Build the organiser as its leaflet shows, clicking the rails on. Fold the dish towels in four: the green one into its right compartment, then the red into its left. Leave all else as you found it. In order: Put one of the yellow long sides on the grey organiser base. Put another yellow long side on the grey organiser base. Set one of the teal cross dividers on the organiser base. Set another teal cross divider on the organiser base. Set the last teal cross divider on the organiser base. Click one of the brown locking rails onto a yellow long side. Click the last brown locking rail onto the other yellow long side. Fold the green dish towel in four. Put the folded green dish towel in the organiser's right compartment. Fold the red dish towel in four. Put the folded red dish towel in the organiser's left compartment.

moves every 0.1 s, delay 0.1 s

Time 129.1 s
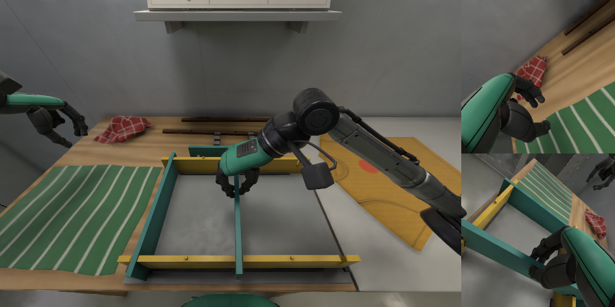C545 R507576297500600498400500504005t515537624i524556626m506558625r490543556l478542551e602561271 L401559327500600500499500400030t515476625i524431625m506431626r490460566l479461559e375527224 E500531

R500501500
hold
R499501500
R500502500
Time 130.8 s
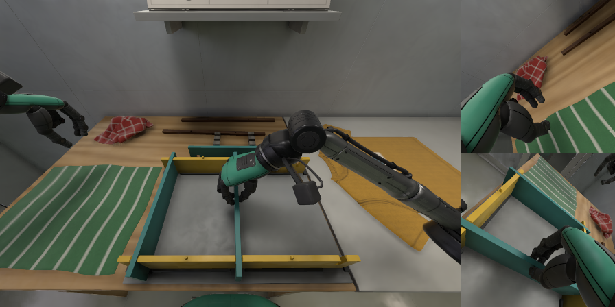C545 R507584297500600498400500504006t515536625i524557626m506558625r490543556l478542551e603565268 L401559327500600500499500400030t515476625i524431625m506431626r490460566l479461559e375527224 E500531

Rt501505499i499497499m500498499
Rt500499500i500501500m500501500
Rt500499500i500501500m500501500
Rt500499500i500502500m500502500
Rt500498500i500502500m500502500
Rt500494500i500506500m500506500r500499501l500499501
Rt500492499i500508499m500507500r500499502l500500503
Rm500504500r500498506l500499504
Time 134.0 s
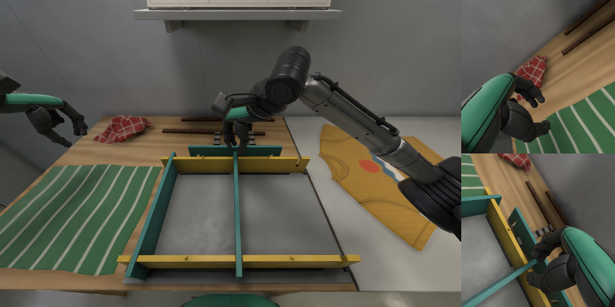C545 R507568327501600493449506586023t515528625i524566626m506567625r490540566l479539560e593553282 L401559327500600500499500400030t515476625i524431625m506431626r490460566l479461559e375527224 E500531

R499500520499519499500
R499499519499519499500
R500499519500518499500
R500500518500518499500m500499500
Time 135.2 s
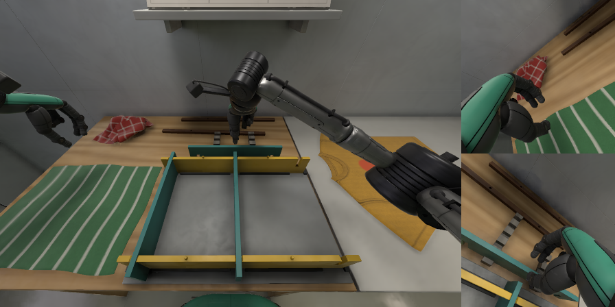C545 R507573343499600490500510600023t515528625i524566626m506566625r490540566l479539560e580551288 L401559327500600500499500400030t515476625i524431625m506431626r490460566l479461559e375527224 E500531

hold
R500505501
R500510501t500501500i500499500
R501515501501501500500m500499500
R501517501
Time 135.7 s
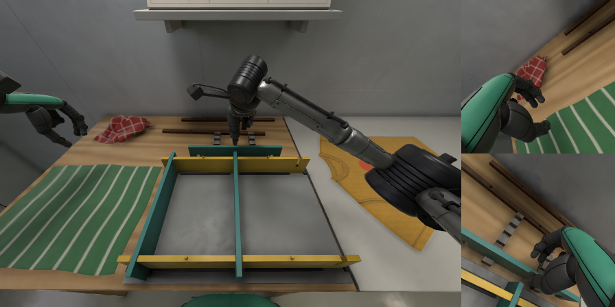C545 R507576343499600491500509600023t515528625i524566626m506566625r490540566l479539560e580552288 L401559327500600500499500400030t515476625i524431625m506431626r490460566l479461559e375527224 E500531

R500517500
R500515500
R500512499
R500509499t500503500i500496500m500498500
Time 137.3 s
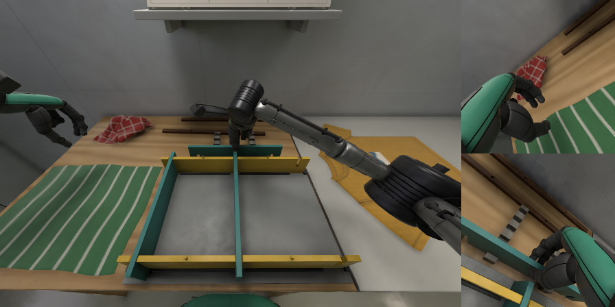C545 R507583343499600491501509600005t515536625i524556626m506556625r490540563l479539557e582556286 L401559327500600500499500400030t515476625i524431625m506431626r490460566l479461559e375527224 E500531

R500448499500499500500t503521492r500500497l500500498
R503445497500498500500r500500497l500500498
R507451493500497500500
R511468489500491500500r500501497l500501498
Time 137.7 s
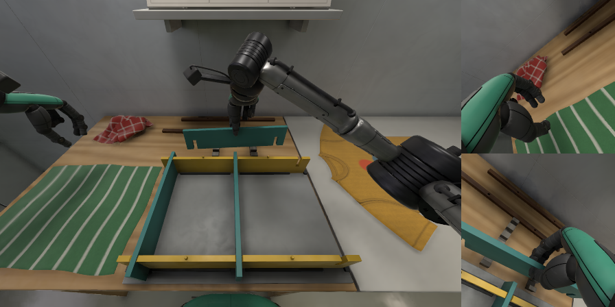C545 R508564343499600492500508600005t515536624i524555626m507557625r490540560l479539554e580547289 L401559327500600500499500400030t515476625i524431625m506431626r490460566l479461559e375527224 E500531

R515485486500484500500
R519496483500481500500
R521500481500480500500r499501499l500501499
R521501480500480499500
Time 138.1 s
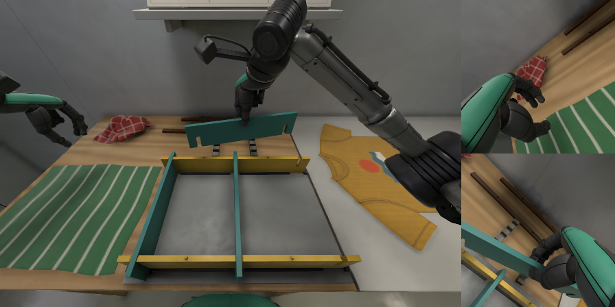C545 R513555337501600492481508598005t515536624i524555626m507557625r490541557l479540552e587545287 L401559327500600500499500400030t515476625i524431625m506431626r490460566l479461559e375527224 E500531

R521501479500480499500e530504482
R521500479500480500500r500502499l500501499
R521500480499480500500
R521501480499480500500
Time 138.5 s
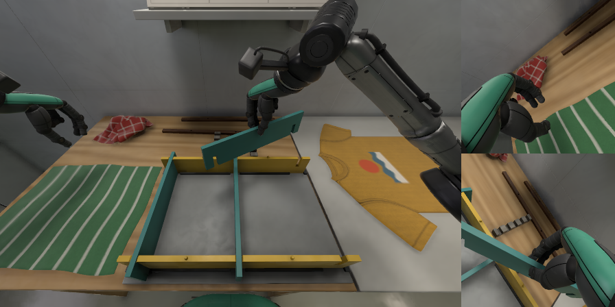C545 R522556329503600493454507588005t515536624i524555626m507557625r490542556l478542551e599548280 L401559327500600500499500400030t515476625i524431625m506431626r490460566l479461559e375527224 E500531

R521501480499481500500
R521501480500481500500
R521500480500480500500
R521500480500480500500
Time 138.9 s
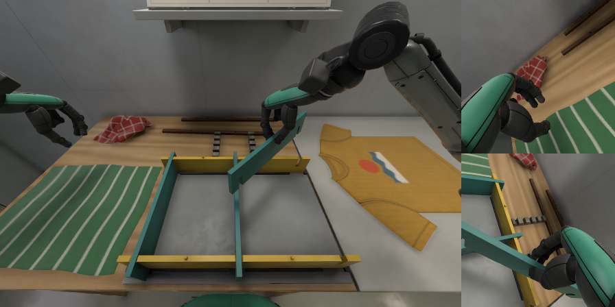C545 R531557320505600495431507572005t515536624i524555626m507557625r490543556l478542551e609550271 L401559327500600500499500400030t515476625i524431625m506431626r490460566l479461559e375527224 E500531

R521501480499480500500
R521501480499481499500
R521501480499481499500
R522500480500480500500
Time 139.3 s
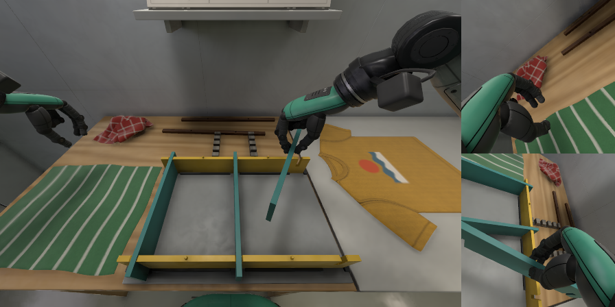C545 R539557312507600496413507549005t515536624i524555626m507557625r490543556l478542551e616550262 L401559327500600500499500400030t515476625i524431625m506431626r490460566l479461559e375527224 E500531

R522501480500480500500
R521501480499480499500
R521502480499481499500
R520504482499482500500
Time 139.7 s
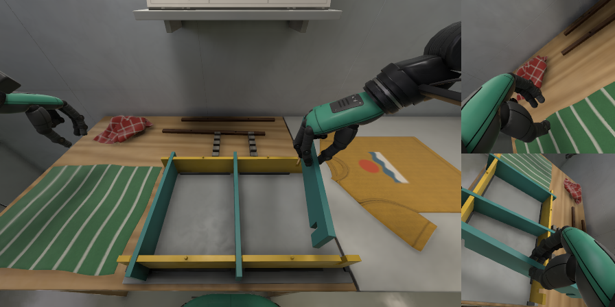C545 R548558304508600499403508523005t515536624i524555626m507557625r490543556l478542551e622549253 L401559327500600500499500400030t515476625i524431625m506431626r490460566l479461559e375527224 E500531

R518509484499483500500
R511515489499489499500e508493484
R505519495e506494487
R501513499e503498493
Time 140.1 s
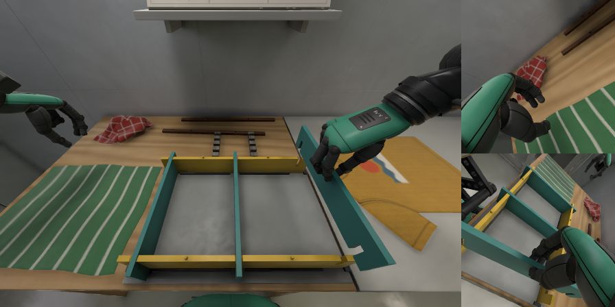C545 R555561297508600501400508500005t515536624i524555626m507557625r490543556l478542551e626546245 L401559327500600500499500400030t515476625i524431625m506431626r490460566l479461559e375527224 E500531

Rt504521492m498490495e501501497
R500500500
hold
R500500500500501501500
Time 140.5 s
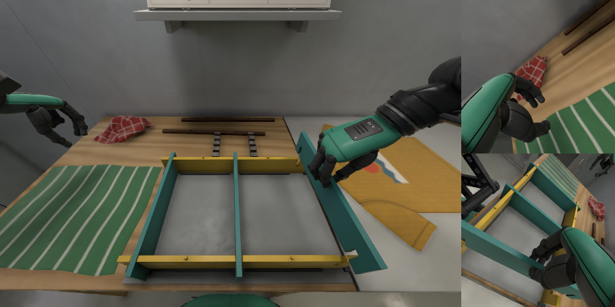C545 R556565297508600500400508500005t515536624i524555626m506556625r490543556l478542551e627546243 L401559327500600500499500400030t515476625i524431625m506431626r490460566l479461559e375527224 E500531

R500500499500502503500
R500502499499503504500
R500506499499503503500
R501510499499502502500
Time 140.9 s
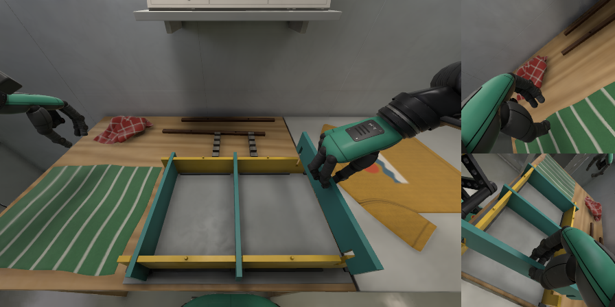C545 R555566297505600499400505503005t515536624i524555626m505556625r490543556l478542551e628545241 L401559327500600500499500400030t515476625i524431625m506431626r490460566l479461559e375527224 E500531

R501512499500501502500
R501513500
R501512500500501501500
R501512500499501501500
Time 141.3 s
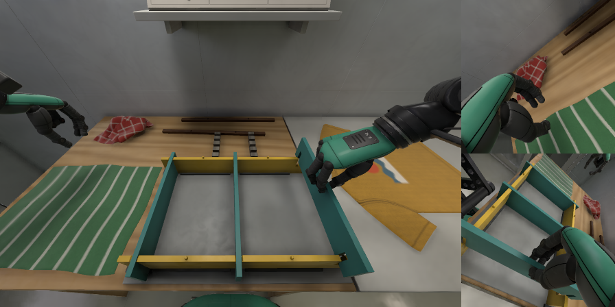C545 R556571297502600499400502505005t515536624i524555626m505556625r490543556l478542551e629543237 L401559327500600500499500400030t515476625i524431625m506431626r490460566l479461559e375527224 E500531

R500507500
hold
hold
hold
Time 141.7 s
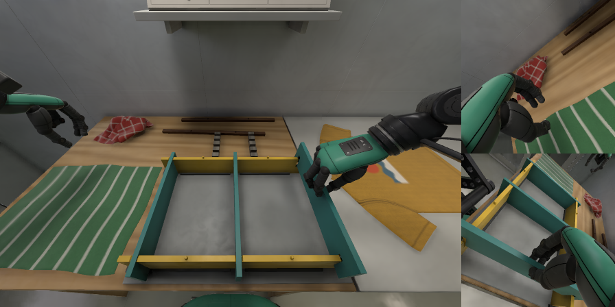C545 R556574297501600498400501506005t515536624i524555626m505556625r490543556l478542551e629543236 L401559327500600500499500400030t515476625i524431625m506431626r490460566l479461559e375527224 E500531

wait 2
R500499500500499500500
R500500500
R500500500500499500500
R500500500500499500500
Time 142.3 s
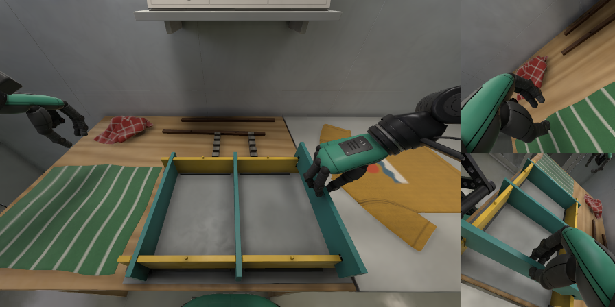C545 R556574297501600498400501505005t515536624i524555626m505556625r490543556l478542551e629543236 L401559327500600500499500400030t515476625i524431625m506431626r490460566l479461559e375527224 E500531

hold
R501502500
R501504500
R501504500
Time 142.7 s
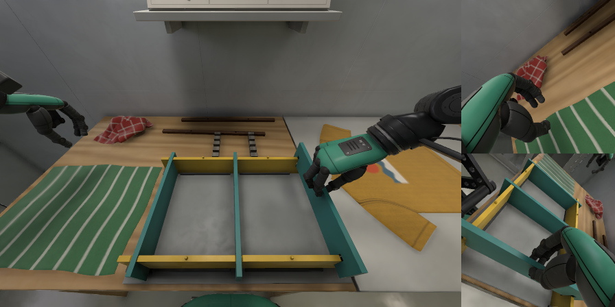C545 R556575297501600498400501504005t515536624i524555626m505556625r490543556l478542551e629544236 L401559327500600500499500400030t515476625i524431625m506431626r490460566l479461559e375527224 E500531

hold
R499500500
R498501499
R499502499
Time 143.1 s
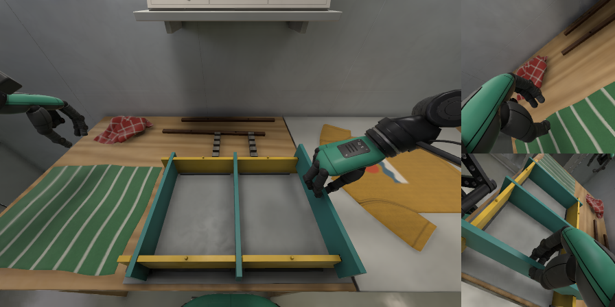C545 R556576297501600498400501504005t515536624i524555626m505556625r490543556l478542551e629544236 L401559327500600500499500400030t515476625i524431625m506431626r490460566l479461559e375527224 E500531

R501502500
R501501500
hold
hold
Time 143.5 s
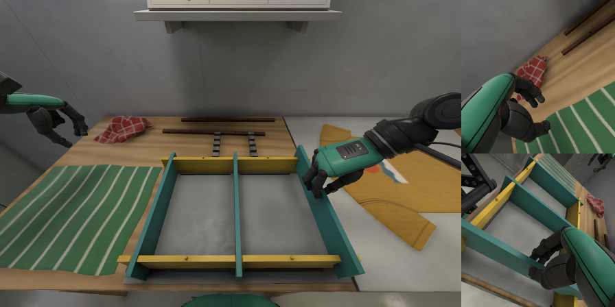C545 R556577297501600498400501504005t515536624i524555626m505556625r490543556l478542551e629544236 L401559327500600500499500400030t515476625i524431625m506431626r490460566l479461559e375527224 E500531

hold
R500504500
R500509500
R500511500
R500511500
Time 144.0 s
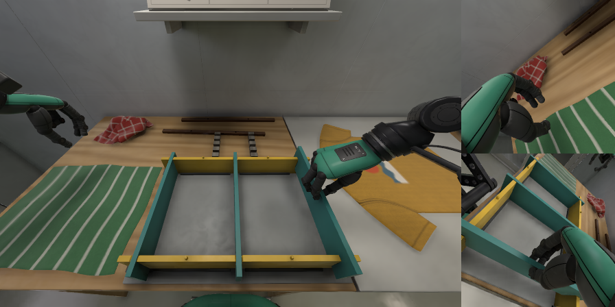C545 R556579297501600498400501504005t515536624i524555626m505556625r490543556l478542551e629544235 L401559327500600500499500400030t515476625i524431625m506431626r490460566l479461559e375527224 E500531

R500511500
R500510500t503520492
R500506500
hold
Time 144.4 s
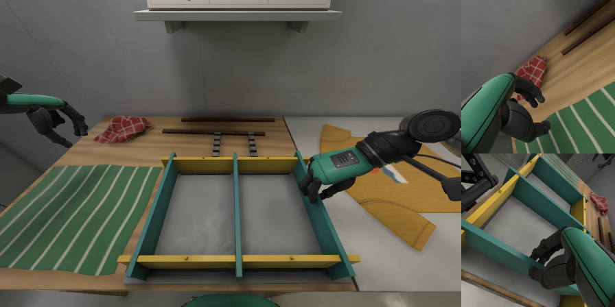C545 R556583297501600498400501504005t515536624i524555626m505556625r490543556l478542551e629544235 L401559327500600500499500400030t515476625i524431625m506431626r490460566l479461559e375527224 E500531

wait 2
R500500500t501511497i499494498m500495498
Rt500500501i500499500m500499500
Rt500499500i500501500m500501500
Rt500499500i500502500m500502500
Rt500499499i500502500m500502500
Rt500498500i500503500m500503500
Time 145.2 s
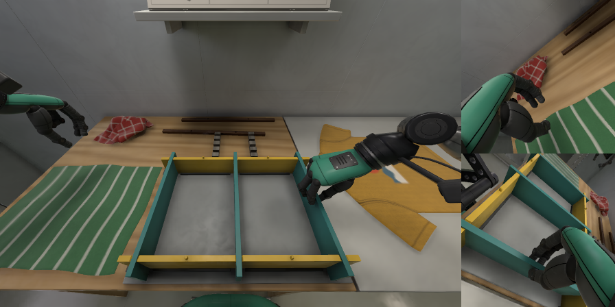C545 R556584297501600498400501504009t514534625i524557626m505558625r490543556l478542551e629544235 L401559327500600500499500400030t515476625i524431625m506431626r490460566l479461559e375527224 E500531

Rt500493500i499509500m500508500r500498504l500498503
Rt501494500r500499503l500499503
Ri500506499m501504500r500498507l500499503
Rm501501500r500499504l501498504
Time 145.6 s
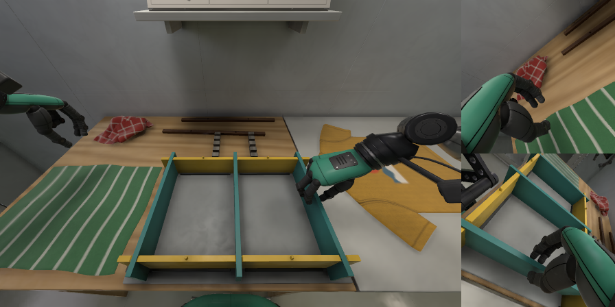C545 R556584297501600498400501504021t514528625i523565626m505565625r490542558l478541553e629544235 L401559327500600500499500400030t515476625i524431625m506431626r490460566l479461559e375527224 E500531

Rr500500504
Rr500500502l501499503
Rr500500502
Ri500499500r500500502l500500502
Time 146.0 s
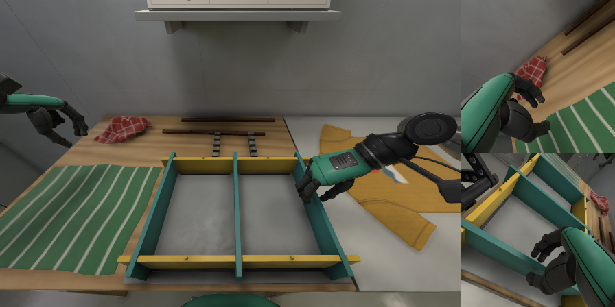C545 R556584297501600498400501504024t515527625i524567625m506566625r490541564l479539557e629544235 L401559327500600500499500400030t515476625i524431625m506431626r490460566l479461559e375527224 E500531

R500494499r500500502 L504501504
R500483499r500499501 L511504512
R499471503 L520507522501501499500t500501500i500499501m500499500
R496463508500502501500 L529510532
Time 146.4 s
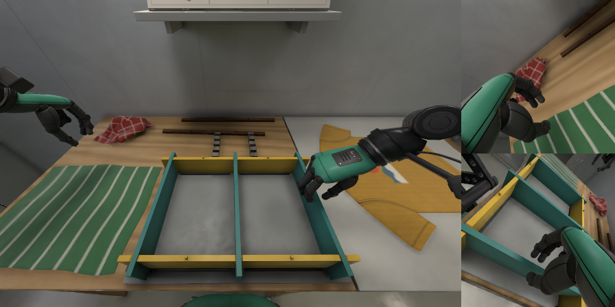C545 R556580297501600498400501504024t515527625i524566625m506566625r490540566l478539559e629544235 L404560330500600500499500400030t515476625i524431625m506431626r490460566l479461559e375528227 E500531

R493467515500506501500i500501500m500501500 L534513538i500499500e510521547
R489481522500512500500 L536513540501501500500
R485494529500517500500t500499500i500501500m500501500 L536512539t500501500i500499500m500499500
R483501533500519501500i500501500m500501500 L537513539501501499500i500499500
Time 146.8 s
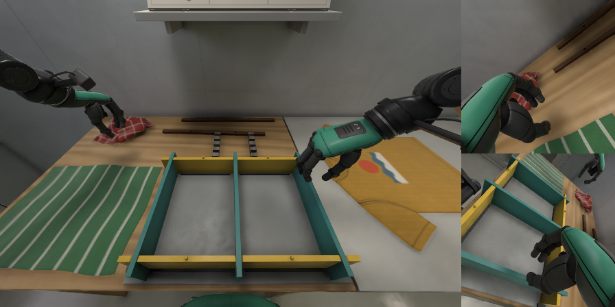C545 R552569304501600498401501516025t515527625i524567625m506567625r490540566l478539559e626548243 L418565346501600501498501400032t515476625i524430625m506430626r490460566l479461559e379537245 E500531

R482503535500519501500t500498500i500501500m500501500 L537514539t500502500i500499500m500499500
R482504535501519501500m500501500 L536513539502501500500
R482504535501519501500i500501500m500501500 L536513539502501500500i500499500m500499500
R482504535501519501500m500501500 L536513539
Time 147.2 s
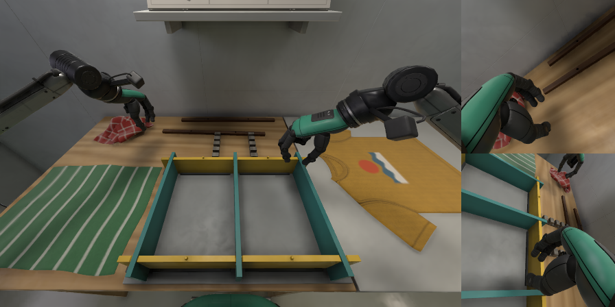C545 R545570319499600497409500542028t515525625i524568625m506568625r490540566l478539559e620554253 L433571362502600501497501400034t514478625i524429625m506429626r490460566l479461559e389543263 E500531

R482504535501519501500t500499500i500501500m500501500 L536512540502501500500t501501500i500499500m500498500e534504534
R482504535502519501500i500501500m500501500 L535513540e536501532
R482504535502519501500t500498500i500502500m500501500 L533517537502500499500i500499500
R482504535501519501500t500499500i500501500m500501500 L530524533502500499500
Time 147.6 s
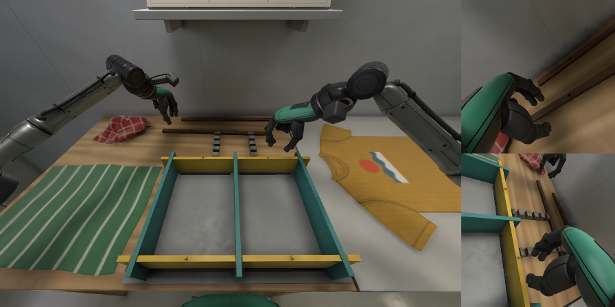C545 R538571333497600498423499564030t515525625i524569625m506569625r490540566l478539559e612557263 L448577378503600502495502400037t515479625i524427626m506427626r490460566l479461559e404545278 E500531

R482504535501519500500t500499500i500501500m500501500 L521529523
R482504535501519500500m500501500 L509530511
R482504535502519501500t500499500i500501500m500501500 L501522503
R482504535502519501500 L498510500
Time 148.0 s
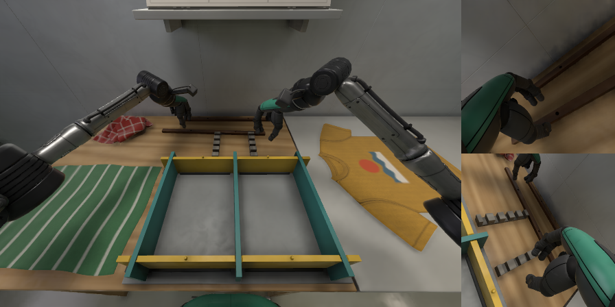C545 R530573348497600499443499582032t515524625i524570625m506570625r490540566l478539559e602558273 L455588386503600503495503400037t515479625i524427626m506427626r490460566l479461559e415548284 E500531

R483504535502519500500t500498500i500501500m500501500 L499502499
R483505535501519500500
R482505535501519501500i500501500m500501500e470493518
R482505535501519501500m500501500
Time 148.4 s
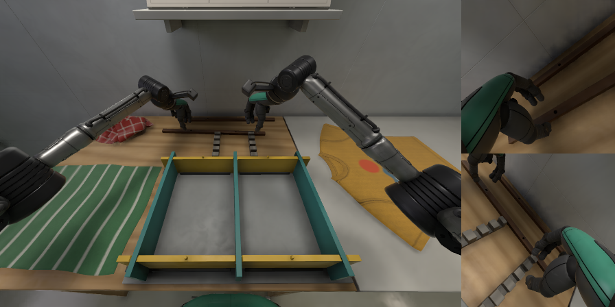C545 R523575362496600501467498595034t515522625i524571625m506571625r490540566l478539559e590558281 L455590386503600503496503400037t515479625i524427626m506427626r490460566l479461559e415550284 E500531

R482505535502519500500t500499500i500501500m500501500
R482505534501519500500i500501500m500501500
R484510531501517500500i500501500m500501500
R487519526501514500500
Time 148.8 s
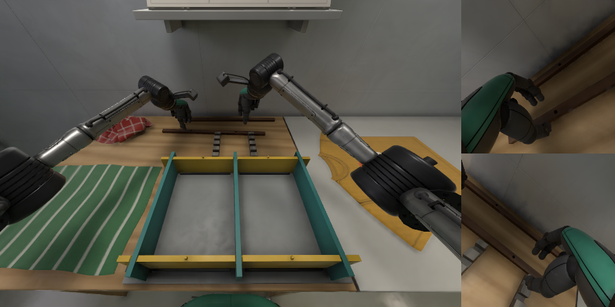C545 R515577377496600502494498600036t515521625i524573625m506573625r490540566l478539559e575553289 L455590386503600503496503400037t515479625i524427626m506427626r490460566l479461559e415550284 E500531

R491526518502509500500
R496528509
R500523502501502500500
hold
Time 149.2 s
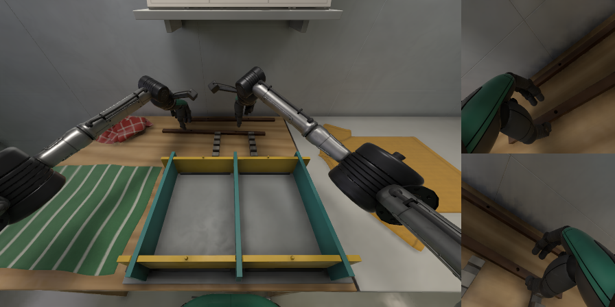C545 R512587383496600504504497600037t515521625i524573625m506573626r490540566l478539559e565553290 L455590386504600503496503400037t515479625i524427626m506427626r490460566l479461559e415550284 E500531

R500503499
hold
hold
R502505501 L501503500500501500500
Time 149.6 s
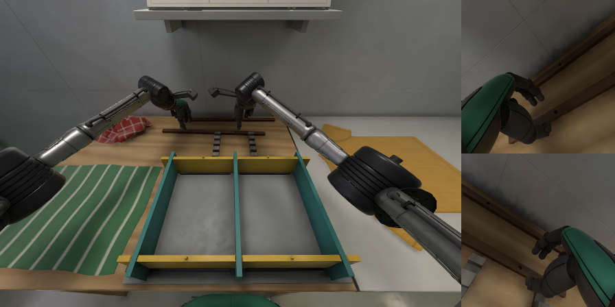C545 R512588383496600504505496600037t515521625i524573625m506573626r490540566l478539559e565555290 L455590386504600503496504400037t515479625i524427626m506427626r490460566l479461559e415550284 E500531

R502510501 L501506500
R502515501 L501511500
R501517501 L500513500
R501517500 L500515500
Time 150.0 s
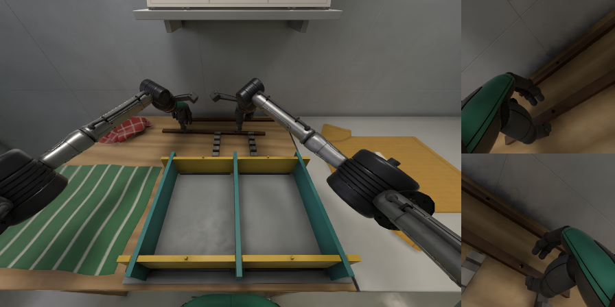C545 R513593384496600504505496600037t515521625i524573625m506573626r490540566l478539559e565556289 L455593387504600503495503400037t515479625i524427626m506427626r490460566l479461559e416551284 E500531

R500515500 L500514500
R500512500 L501512500
R500508500 L500508499
L500505499
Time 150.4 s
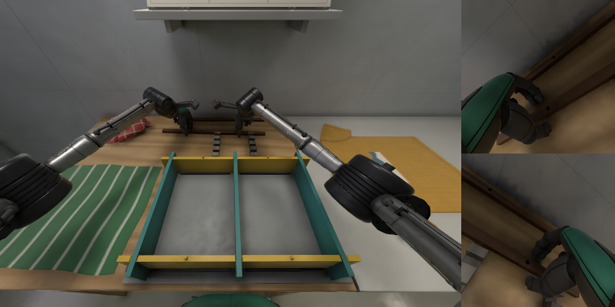C545 R513599384496600504505496600037t515521625i524573625m506573626r490540566l478539559e564559289 L455598387504600503495504400038t515479625i524427626m506427626r490460566l479461559e416553284 E500531

R500502500 Lt500501500
Rt500499500
Rt500505500i500495500m500495500 Lt500495500i500506500m500506500
L500505500
Ri500495500m500494500 Li500506500m500506500
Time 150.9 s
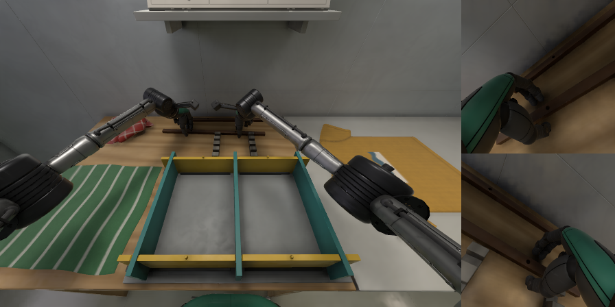C545 R513600384496600504505496600035t515522624i524572625m506572626r490540566l478539559e564559289 L455598387504600503495503400035t515478624i524428626m506428626r490460566l479461559e417553284 E500531

Rt500505500i500495500m500494500 Lt500494500i500506500m500506500
Rt500505500i500495500m500494500 Li500506500m500506500
Rt500506500i500495500m500494500 Lt500493500i500506500m500506500
Rt500506500i500495500m500494500 Lt500492499i500506499m500506499
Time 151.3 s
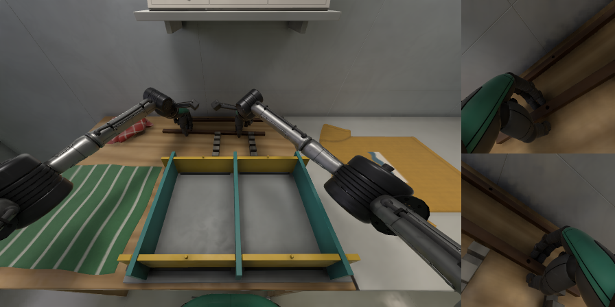C545 R513599384496600504505496600023t515526625i524565625m506564626r490540566l478539559e564559289 L455598387504600503495503400025t515477625i524437626m506437626r490460566l479461559e417553284 E500531

Rt500506500i500495500m500494500 L500506501t500491499i500506499m500506499
Ri500495500m500499499 Lt500490499i500506500m500506500
Rt500502499i500495500 Lm500505500
Rt501509498i499498499m500495498 Lt501492498i499501499m500501499
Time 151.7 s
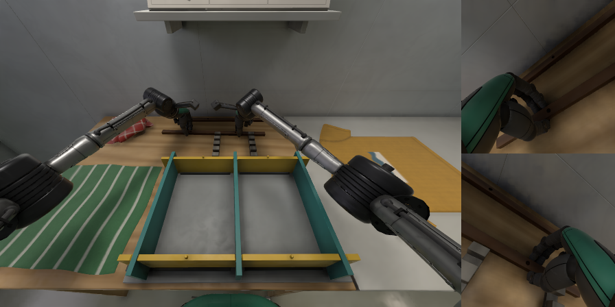C545 R513599384496600504505496600015t515529626i524559626m507560626r490540566l478539559e564559289 L455598387504600503495503400016t515474625i524443625m506443626r490460566l479461559e417553284 E500531

Rt502519494i498494497m499490497r500500498l501501499 Lt502482495i498505497m500505496r500499498l500500498
Rt503528490i497490495m499487495r500500497l501501497 Lt503472490i498509495m500509494r500500497
Rt503529489i498488495m499487494r500500497 Lt503471489i498511495m499511494r500500497l501500497
Rm499486494r500500497l500500498 Lt503472490i498512495m499512494r500500497
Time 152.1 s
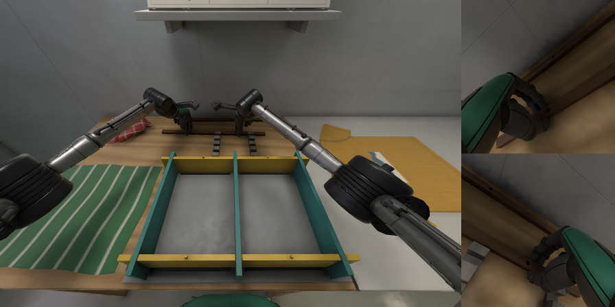C545 R513599384496600504505496600013t515531625i523558625m506558626r490540564l479540558e564559289 L455598387504600503495503400013t515472625i524443625m507444625r490460564l479461558e417553284 E500531

Rr500500497l500500498 Lr500500497l501499498
Rr500500497l500501498 Lr500500497l500500498
Lr500500497l500500498
Rr500501497l500501498
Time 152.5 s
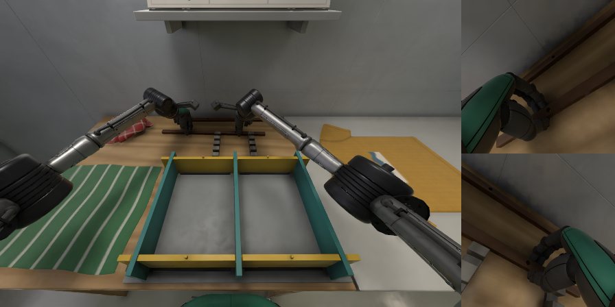C545 R513599384496600504505496600012t515531625i524558625m507558626r490540560l479540554e564559289 L455598387504600503495503400012t515471624i525444625m507444625r490460560l479460555e417553284 E500531

Lr500499497l500499498
hold
Rr500501498l500501498e504495502
Re507490503 Lr499499499l500499498
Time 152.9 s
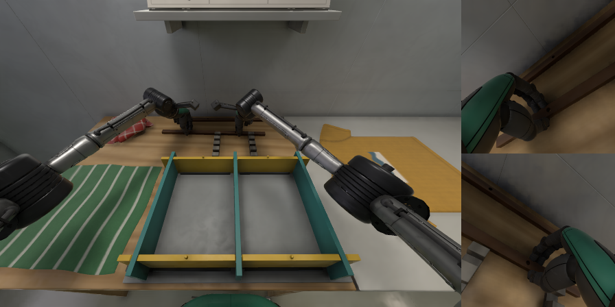C545 R513599384496600504505496600012t515531625i524558625m507558626r490541558l478541553e564559289 L455598387504600503495503400012t515471624i525444625m507444625r491459557l479459552e417553284 E500531

Re508487504
Rr499502499e507487504
Lr500498499
hold
